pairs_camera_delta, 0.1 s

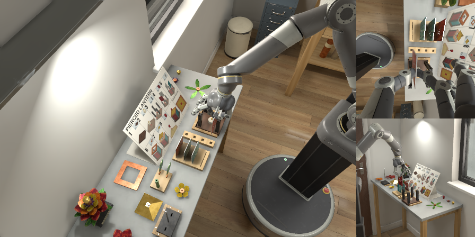R 172 -15 1238, -7 51 86, -91 -38 15, 0, tips 0 -11 175, 30 96 176, 0 8 177, -30 94 176. Base. Camera 2154, -3 -55 -84

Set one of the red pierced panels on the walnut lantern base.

position x=+21 y=-43 z=+21 rotation rx=-0.1 ry=+0.5 rz=-0.4 thumb thumb_x=+0 thumb_y=+28 thumb_z=-16 index index_x=+0 index_y=-1 index_z=+1 middle middle_x=+0 middle_y=-43 middle_z=-31 ring ring_x=+0 ring_y=+0 ring_z=+0 | base forward=+0 left=+0 turn_left=+0.0
